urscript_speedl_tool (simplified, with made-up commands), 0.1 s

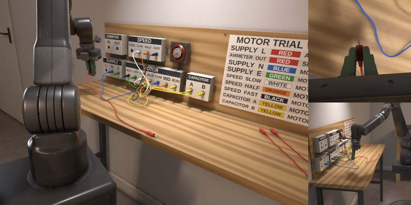R -301 246 1080, 6 98 19, 96 -1 -29, 11. Base. Camera 1187, 2 34 94, 100 -5 0

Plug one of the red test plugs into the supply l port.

speedl(in_tool([0.219, -0.093, 0.047, -0.14, 0.51, 0.42]), a=5)
rq_move(255)
set_base([0.000, 0.000, 0.00])
